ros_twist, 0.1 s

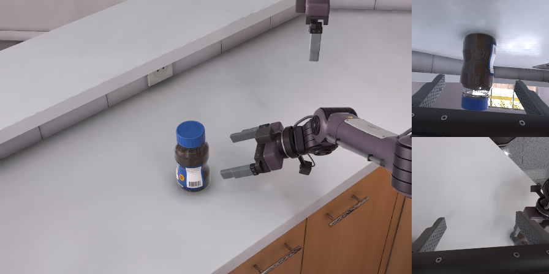R 530 -217 1202, 0 0 -100, 0 100 0, 110. L 699 -38 1008, 91 -9 -41, 10 100 0, 110. Camera 613 961 1949, 11 -74 -66, -99 -11 -4

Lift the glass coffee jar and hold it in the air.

right_twist: {linear: {x: 0.000, y: 0.000, z: 0.000}, angular: {x: 0.00, y: 0.00, z: 0.00}}
right_gripper: {position: 0.110}
left_twist: {linear: {x: 0.147, y: -0.026, z: -0.083}, angular: {x: 0.00, y: 0.00, z: 0.00}}
left_gripper: {position: 0.110}
